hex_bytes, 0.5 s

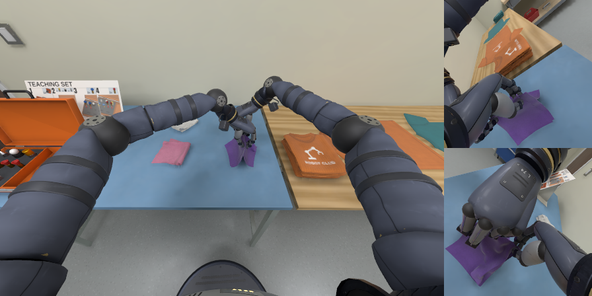R 85 431 532, -1 100 0, -100 -1 -3, 0, tips 16 41 122, 23 56 124, 7 56 124, -10 43 56, -22 41 51. L 90 430 434, 2 100 0, -100 2 -6, 1, tips 16 -43 121, 23 -60 124, 6 -58 124, -10 -43 56, -22 -42 51. Base. Head -3 46. Camera 531, 0 72 70, 100 0 0

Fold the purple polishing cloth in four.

897AB05BC800800800FFF800800800800800800800800800800800800800800800889AAB5B67E37F47FFFFF800800800800800800800800800800800800800800800800800800800800
